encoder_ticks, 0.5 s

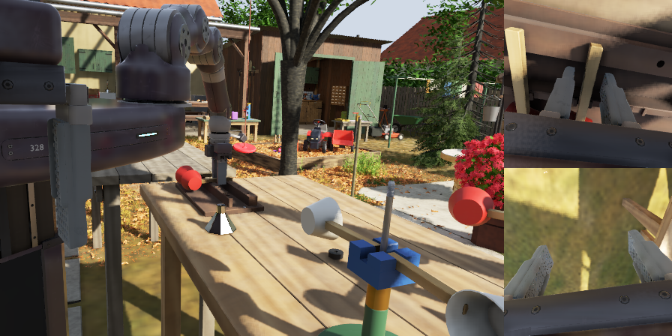R joints 13 2 23 127 0 28 10, 315 -247 262, 0 0 -100, 39 92 0, 94. L joints 109 74 10 52 1 44 122, -113 689 51, 1 1 -100, 80 -61 0, 34. Torso joints 846. Base. Camera 536 -349 349, -45 87 -21, 89 46 5
2199,2069,2313,3488,2048,2370,2158,94,3294,2890,2157,2645,2063,2544,3440,34,846,0,0,2048

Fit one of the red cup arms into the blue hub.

2200,2070,2313,3488,2048,2370,2157,94,3294,2864,2161,2664,2063,2548,3440,0,846,0,0,2048
